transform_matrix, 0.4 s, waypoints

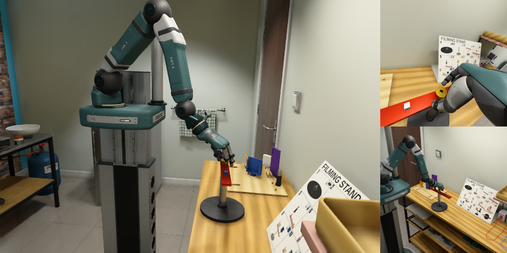R 173 493 205, -29 30 -91, 71 71 1, 29, tips 15 16 124, 15 78 125, 6 43 74. Base. Camera 1006 472 511, -97 -13 -21, -14 99 2
matrix: -0.644 0.709 -0.287 0.173 0.642 0.705 0.301 0.493 0.416 0.010 -0.909 0.205; gripper: 0.029; thumb: 0.015 0.016 0.124; index: 0.015 0.078 0.125; middle: 0.006 0.043 0.074
base: 0.000 0.000 0.000

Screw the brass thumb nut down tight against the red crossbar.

matrix: -0.849 0.503 -0.160 0.173 0.488 0.864 0.127 0.498 0.202 0.029 -0.979 0.234; gripper: 0.030; thumb: 0.015 0.017 0.124; middle: 0.007 0.043 0.074
